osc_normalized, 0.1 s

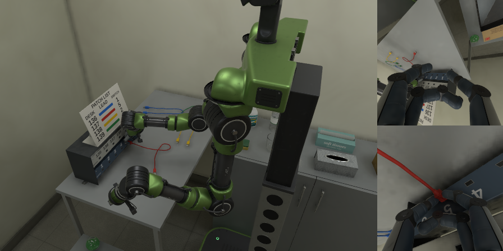R 695 -87 967, 47 -6 -88, 47 86 20, 0, tips 0 -11 145, 12 12 143, -12 -21 97. L 430 344 1107, 35 -50 -79, 57 78 -24, 5, tips 0 21 146, 12 -23 146, -12 22 97. Base. Camera -89 918 1998, 31 -74 -60, -92 -39 0

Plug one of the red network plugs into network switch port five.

[-0.002, -0.002, -0.001, 0.000, 0.000, 0.000, 1.00, 0.000, 0.000, 0.000, 0.000, 0.000, 0.000, 0.000, 0.000, 0.000, 0.000, 0.000, 0.000, 0.000, 0.000, 0.000, 0.93, 0.000, 0.000, 0.000, 0.000, 0.000, 0.000, 0.000, 0.000, 0.000, 0.000, 0.000, 0.000]
